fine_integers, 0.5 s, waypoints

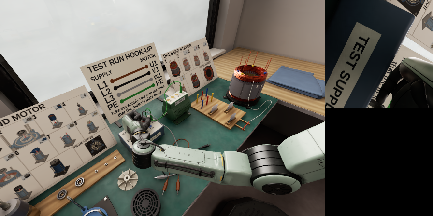R 730 192 888, 46 -86 -22, 88 48 -4, 0, tips 22 44 128, 25 67 131, 8 53 78, -14 51 69. Camera 272 431 1362, 60 -47 -65, -66 -75 -7
72985,19183,88783,9262,16184,-7895,0,2170,4361,12843,2500,6660,13100,832,5349,7767,-1366,5082,6866

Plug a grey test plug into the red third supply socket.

72661,18950,87162,11775,15057,-9908,0,2532,6456,11579,2958,4544,11597,832,5361,7653,-1365,5152,6812
